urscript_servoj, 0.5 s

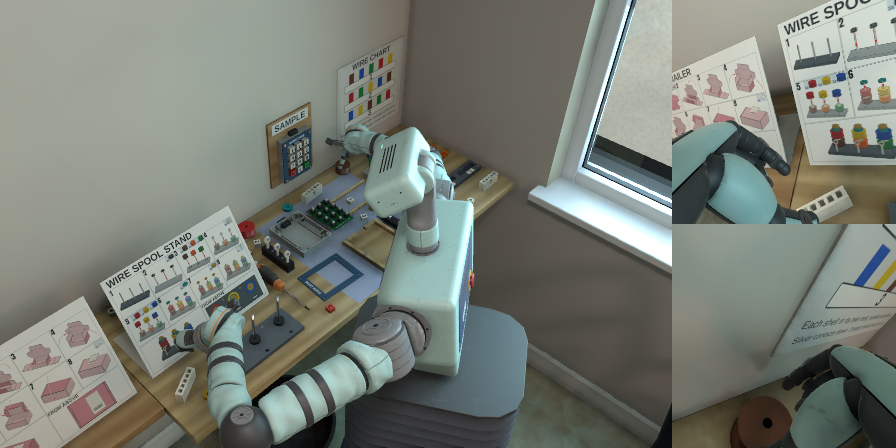R joints 10 70 -3 57 56 -59 100, 403 -771 46, 31 0 -95, 0 -100 0, 43, tips 13 1 105, 13 77 105, 5 36 62. L joints 75 74 -73 122 67 -69 114, 509 180 177, 5 -30 -95, -99 -17 0, 24, tips 12 -14 105, 13 -65 106, 5 -36 62. Torso joints 242. Base. Camera -47 1045 1441, 19 -72 -67, -97 -25 0
servoj([0.1754, 1.2263, -0.0567, 1.0012, 0.9796, -1.0352, 1.7389]) # right
rq_move(119) # right
set_thumb([0.013, 0.001, 0.105]) # right
set_index([0.013, 0.077, 0.105]) # right
set_middle([0.005, 0.036, 0.062]) # right
servoj([1.3064, 1.2830, -1.2716, 2.1359, 1.1716, -1.2014, 1.9974]) # left
rq_move(178) # left
set_thumb([0.012, -0.014, 0.105]) # left
set_index([0.013, -0.065, 0.106]) # left
set_middle([0.005, -0.036, 0.062]) # left
set_torso([0.242])
set_base([0.000, 0.000, 0.0000])

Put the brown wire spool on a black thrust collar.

servoj([0.1917, 1.1983, -0.0725, 0.9725, 0.9478, -1.0061, 1.7333]) # right
rq_move(142) # right
set_thumb([0.013, 0.007, 0.105]) # right
set_index([0.013, 0.071, 0.105]) # right
set_middle([0.005, 0.036, 0.060]) # right
rq_move(179) # left
set_base([0.000, 0.000, 0.0003])
